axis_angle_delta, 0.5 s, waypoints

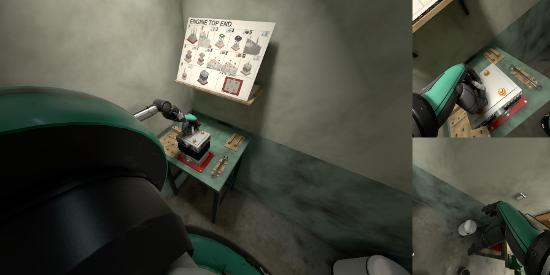R 377 -440 533, 0 0 -100, 100 0 0, 96, tips 15 -12 123, 21 106 124, 4 106 125, -13 107 122, -28 104 102. L 392 459 189, -1 -17 -99, -100 5 0, 4, tips 18 -33 106, 19 -59 108, 6 -44 69, -10 -40 62, -21 -39 56. Base. Head 43 45. Camera 59 55 680, 52 48 -71, 68 -73 0

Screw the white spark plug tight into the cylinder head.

right position: 0.1 0.0 0.0; thumb: 0.0 0.0 0.0
left position: 0.0 0.0 -0.2; rotation: 0.01 -0.02 -1.00 8.2; gripper: 0.0; thumb: 0.3 -2.4 -1.6; index: 0.6 2.5 -2.0; middle: 0.0 -0.1 -0.5; ring: 0.0 -0.1 -0.4; little: 0.0 -0.1 -0.4
base: 0.0 0.0 0.0
